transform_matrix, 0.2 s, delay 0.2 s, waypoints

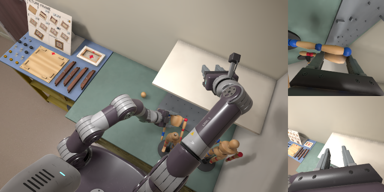R 535 -188 662, 71 41 -57, 50 -86 0, 38. L 505 -133 115, 48 -64 -61, 86 18 49, 66. Base. Camera 55 -173 1284, 39 21 -90, 49 -87 0
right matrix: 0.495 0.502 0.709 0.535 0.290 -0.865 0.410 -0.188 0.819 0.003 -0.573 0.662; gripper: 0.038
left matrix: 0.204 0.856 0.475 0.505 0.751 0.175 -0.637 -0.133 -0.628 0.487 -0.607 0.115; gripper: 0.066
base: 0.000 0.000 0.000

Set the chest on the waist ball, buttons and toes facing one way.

right matrix: 0.520 0.490 0.700 0.536 0.246 -0.870 0.427 -0.181 0.818 -0.050 -0.573 0.657
left matrix: 0.204 0.856 0.475 0.507 0.750 0.175 -0.638 -0.124 -0.629 0.486 -0.607 0.127; gripper: 0.056
